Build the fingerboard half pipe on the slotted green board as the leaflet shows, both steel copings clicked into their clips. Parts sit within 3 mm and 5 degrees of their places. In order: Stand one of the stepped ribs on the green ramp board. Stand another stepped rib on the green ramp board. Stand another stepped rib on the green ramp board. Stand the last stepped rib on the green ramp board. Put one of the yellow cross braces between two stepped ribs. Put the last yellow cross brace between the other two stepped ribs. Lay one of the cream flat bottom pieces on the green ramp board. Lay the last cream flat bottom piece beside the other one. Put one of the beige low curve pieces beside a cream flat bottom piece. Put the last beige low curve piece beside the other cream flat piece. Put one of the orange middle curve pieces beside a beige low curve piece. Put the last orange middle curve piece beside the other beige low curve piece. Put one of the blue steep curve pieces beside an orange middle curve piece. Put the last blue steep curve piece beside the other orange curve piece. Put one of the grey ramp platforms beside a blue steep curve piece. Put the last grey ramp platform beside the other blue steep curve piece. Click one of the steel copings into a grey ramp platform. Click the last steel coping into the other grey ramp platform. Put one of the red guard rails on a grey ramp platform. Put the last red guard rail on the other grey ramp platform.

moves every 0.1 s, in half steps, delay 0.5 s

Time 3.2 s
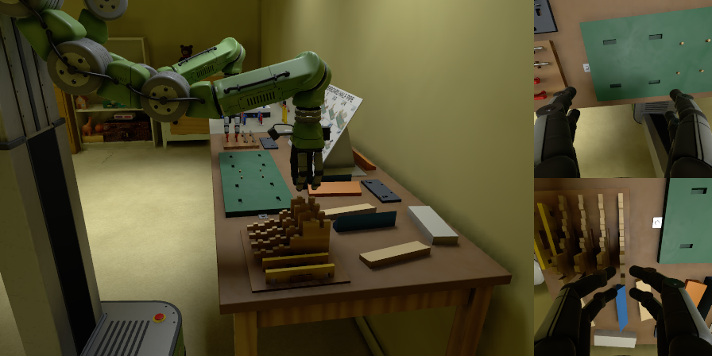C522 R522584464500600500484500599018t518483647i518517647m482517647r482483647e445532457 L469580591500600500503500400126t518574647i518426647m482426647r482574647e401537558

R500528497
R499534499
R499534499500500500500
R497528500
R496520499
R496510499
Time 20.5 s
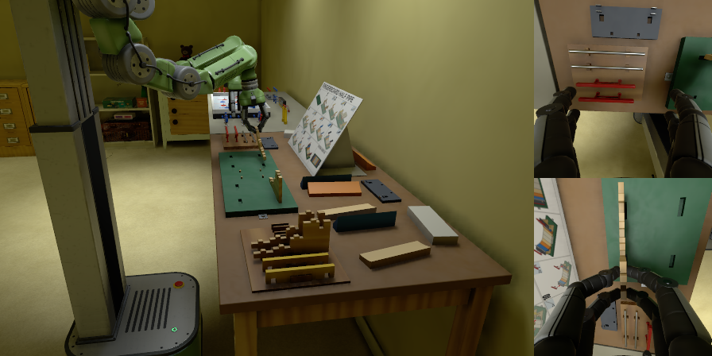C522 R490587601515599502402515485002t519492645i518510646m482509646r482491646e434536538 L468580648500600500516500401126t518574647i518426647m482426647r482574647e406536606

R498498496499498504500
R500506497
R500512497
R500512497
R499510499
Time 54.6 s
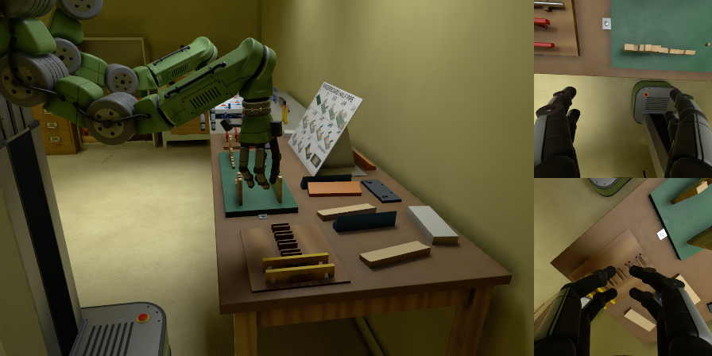C522 R497578447506600499537499593018t519483647i518517647m482517646r482483646e420542448 L444580600500600500517500401126t518574647i518426647m482426647r482574647e383537558

R512544449499474501500
R504528484499490499500
hold
R497502506
hold
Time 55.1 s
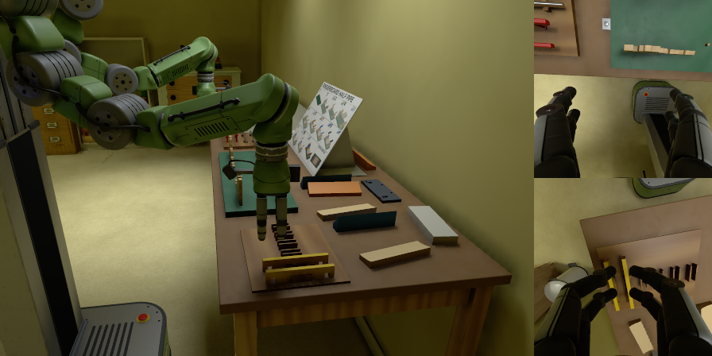C522 R502592417500600501495499600018t519483647i518517647m482517646r482483646e428540436 L445580600500600500517500401126t518574647i518426647m482426647r482574647e383537558

hold
hold
hold
hold
hold
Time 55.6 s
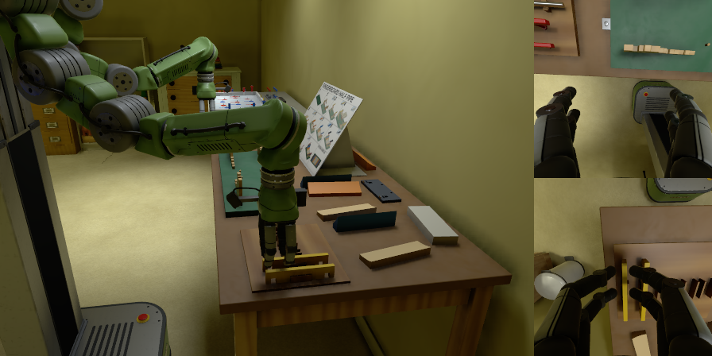C522 R503599410500600500484500599018t519483647i518517647m482517646r482483646e430540433 L444580600500600500517500401126t518574647i518426647m482426647r482574647e383537557

hold
R499510504
R499524504
R499532504
R499534501
R497528500
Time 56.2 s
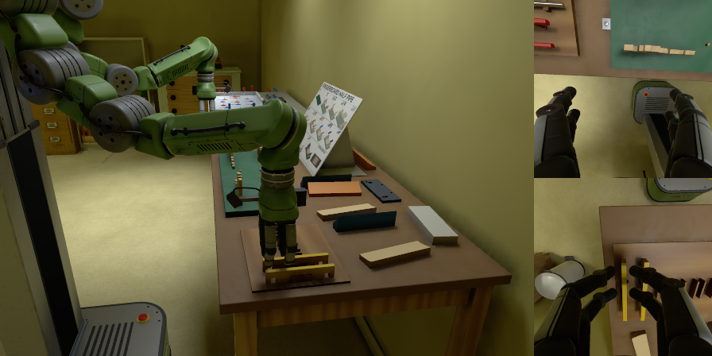C522 R504599410500600500484500599018t519483647i518517647m482517646r482483646e430540433 L445580599500600500517500401126t518574647i518426647m482426647r482574647e383537558

R497520500
R497512500
R497506500
hold
hold
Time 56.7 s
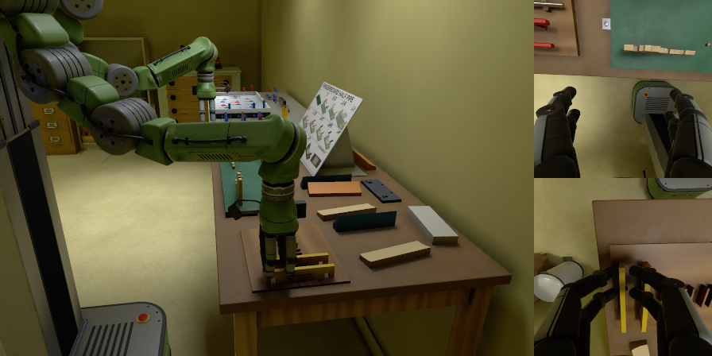C522 R504607411500600500484500599018t519483647i518517647m482517646r482483646e430542434 L445580600500600500517500401126t518574647i518426647m482426647r482574647e383537558

Rt500505500i500495500m500496500r500504500
hold
Rt500506500i500495500r500505500
Rt500506500i500495500m500496500r500505500
Rt500506500i500495500m500496500r500505500
Rt500500499i500499500r500505500
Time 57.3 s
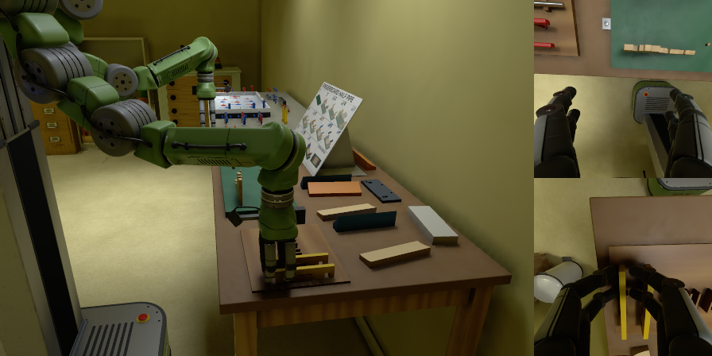C522 R504609411500600500484500599017t519483647i518516647m482517646r482483646e430543434 L444580600500600500517500401126t518574647i518426647m482426647r482574647e383537558

Rt500507497i500491496m500493497r500508497
Rt500519489i500473485m500476487r500524486
Rt500530482i500460472m500463474r500538473
Rt500532479i500456467m500459470r500542469
Rr500540470
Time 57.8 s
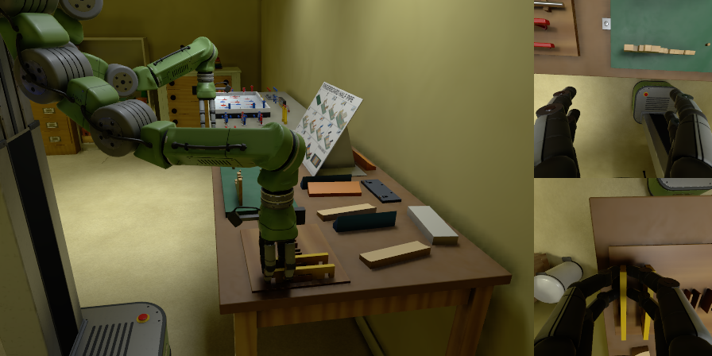C522 R504609411500600500484500599006t519490648i518512648m482512647r482489647e430543434 L444580600500600500517500401126t518574647i518426647m482426647r482574647e383537558

hold
hold
R499488499
R500474500
R500460500
R497450503500494500500
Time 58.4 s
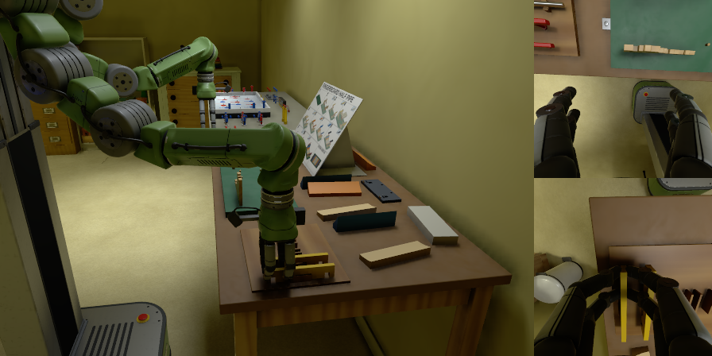C522 R504609411500600500484500599002t519492646i518510646m482510645r482491645e430543434 L445580599500600500517500401126t518574647i518426647m482426647r482574647e383537558

R498434517501468501500
R499424537501440501500
R501430555503426503500
R501444569503422503500
R503454576503422503500
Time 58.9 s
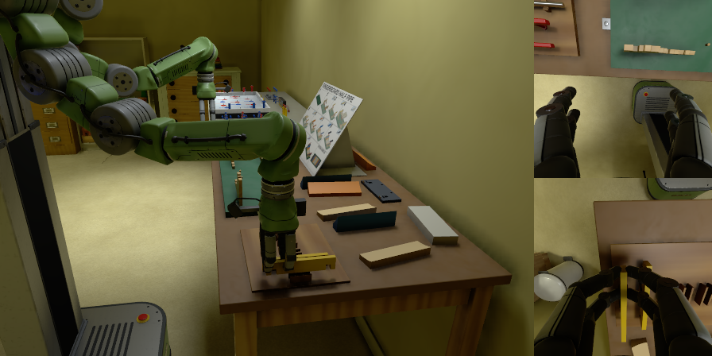C522 R504603411500600500483500599002t519492646i518510646m482510645r482491645e430542434 L445580600500600500517500401126t518574647i518426647m482426647r482574647e383537558

R502458581501422501500
R501462582501420501500
R501466582501420501500
R499472581500422503500
R501474582500422503500
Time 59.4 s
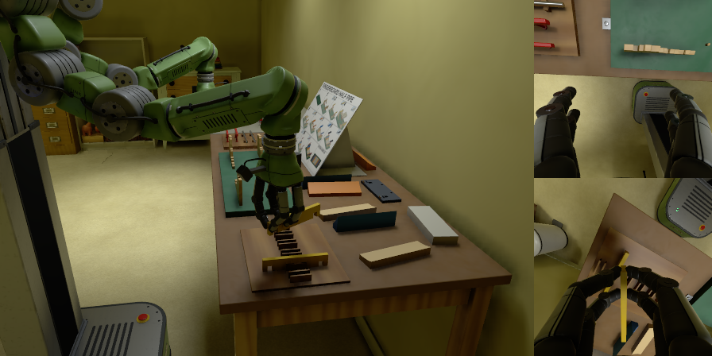C522 R504586424498600501432498573002t519492646i518510646m482510645r482491645e430536438 L444580600500600500517500401126t518574647i518426647m482426647r482574647e383537558

R502476583500422503500
R501478585500422503500
R501482585500422503500
R501486585497422503500
R502490586497422503500
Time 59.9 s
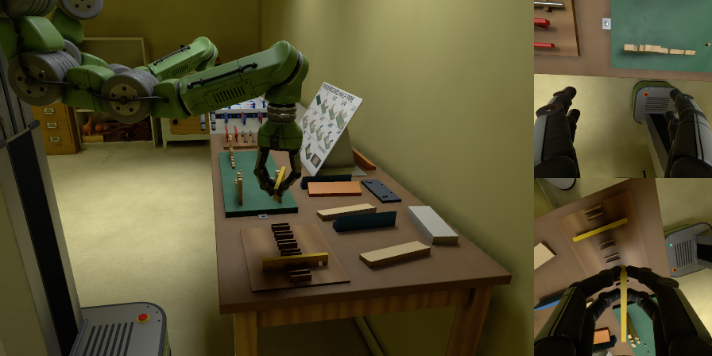C522 R505578446496600499400496508002t519492646i518510646m482510645r482491645e431530447 L444580600500600500517500401126t518574647i518426647m482426647r482574647e383537558

R502496586496422504500
R502500586496422504500
R502506586494424503500
R501514585496424502500
R500524579497424500500
